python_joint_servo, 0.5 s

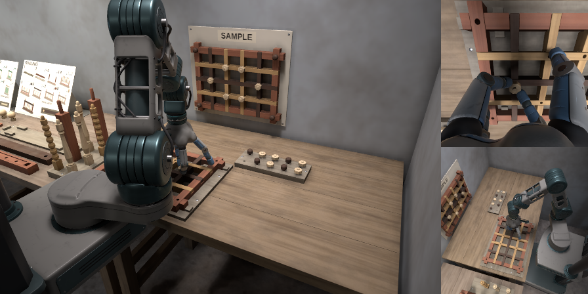R joints 68 -97 15 126 0 39 -23, 394 -6 863, 0 0 -100, 62 78 0, 19, tips 0 -19 156, 96 0 156, 0 19 156, -97 0 156. Torso joints 571. Base. Camera -240 -612 1410, 71 51 -48, 56 -82 -3
arm.servo_j([1.192, -1.688, 0.267, 2.201, -0.002, 0.677, -0.405])
arm.gripper.move(0.019)
arm.move_thumb(0.000, -0.019, 0.156)
arm.move_index(0.096, 0.000, 0.156)
arm.move_middle(0.000, 0.019, 0.156)
arm.move_ring(-0.097, 0.000, 0.156)
torso.move(0.571)
base.move(0.000, 0.000, 0.000)

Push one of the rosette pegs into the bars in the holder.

arm.servo_j([1.189, -1.683, 0.301, 2.210, -0.002, 0.634, -0.407])
arm.gripper.move(0.004)
arm.move_thumb(0.000, -0.009, 0.152)
arm.move_middle(0.000, 0.002, 0.147)
arm.move_ring(-0.096, 0.000, 0.156)
